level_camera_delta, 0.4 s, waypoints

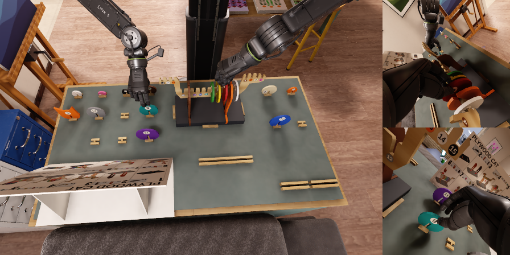R -151 605 421, 1 99 -15, 6 -15 -99, 14, tips 13 26 105, 20 53 105, 5 53 105, -8 33 56, -18 33 50. L 118 522 440, 4 100 -2, 100 -4 2, 1, tips 12 -32 105, 19 -47 105, 5 -46 105, -9 -36 47, -18 -35 43. Base. Camera 710, 1 89 46, 100 -1 0

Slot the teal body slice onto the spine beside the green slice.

R500500500t500500500m500499500r500500500l500500501 L500512500500500500499t502487496i499505497m500506497r500500500l500500500 B500500500
